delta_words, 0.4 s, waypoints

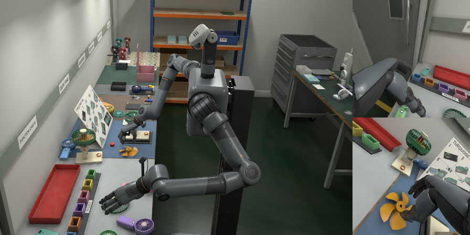R -249 1054 1781, 0 100 0, -100 0 -1, 46, tips 17 15 124, 26 77 125, 6 78 125, -13 40 67. L -203 895 1069, -43 76 48, 74 -1 67, 96, tips 17 13 122, 29 -106 123, 6 -107 125, -18 -107 121. Base. Camera 1128, 2 44 90, 100 -4 0

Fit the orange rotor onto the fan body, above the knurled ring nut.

R right 3 down 39 near 6 ccw 2 close 10t500503500i500497500m500497500r500499500 L right 0 B500500500
